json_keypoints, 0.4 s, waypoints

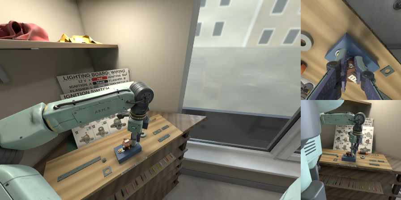R 555 -138 102, 11 13 -99, -77 64 0, 12. Base. Camera 236 -44 485, 77 -43 -47, -48 -87 0
{"arm": {"points": [542.2, -154.1, 220.7, 567.5, -148.5, 102.4, 542.7, -127.9, 102.5]}, "base": [0.0, 0.0, 0.000]}

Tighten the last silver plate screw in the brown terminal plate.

{"arm": {"points": [552.5, -159.7, 220.8, 574.0, -144.5, 102.6, 543.2, -135.1, 102.6]}, "base": [-0.1, 0.1, 0.000]}
